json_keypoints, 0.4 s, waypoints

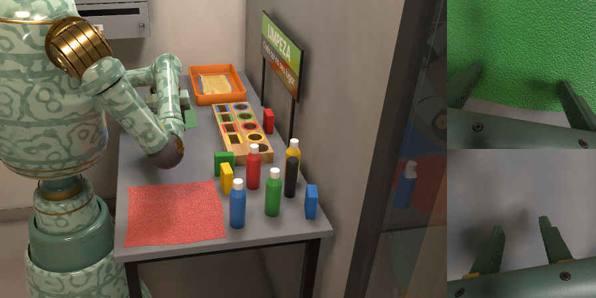R 359 -69 87, 9 4 -100, 90 -42 6, 43. L 406 106 15, 10 23 -97, 91 -42 0, 95. Base. Camera -217 -1167 763, 49 70 -52, 82 -57 0
{"right": {"points": [348.5, -74.0, 206.7, 330.7, -55.8, 85.3, 387.7, -82.6, 89.3]}, "left": {"points": [392.9, 79.0, 131.4, 457.8, 81.9, 15.2, 353.3, 130.3, 15.2]}, "base": [0.0, 0.0, 0.000]}

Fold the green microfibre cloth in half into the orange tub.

{"right": {"points": [348.4, -62.3, 203.7, 331.4, -44.1, 82.1, 388.4, -70.8, 86.5]}, "left": {"points": [391.6, 80.8, 145.5, 452.6, 82.7, 28.6, 353.6, 128.6, 28.6]}}
